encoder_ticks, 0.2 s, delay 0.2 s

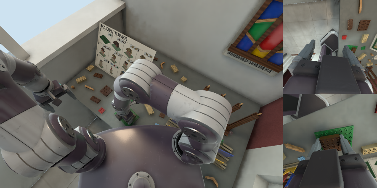R joints -54 20 56 89 -1 15 -77, 253 73 30, 1 0 -100, 74 67 1, 62. L joints 35 -2 22 124 1 36 -1, 280 343 222, 0 -1 -100, 57 -82 1, 94. Torso joints 685. Base. Camera 5 -2 782, 47 -3 -88, -6 -100 0
1436,2271,2683,3059,2031,2223,1174,62,2449,2026,2295,3461,2056,2459,2037,94,685,0,0,2048

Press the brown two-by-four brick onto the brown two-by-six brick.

1436,2300,2683,3039,2025,2221,1180,53,2449,2027,2294,3460,2056,2461,2038,94,684,0,0,2048
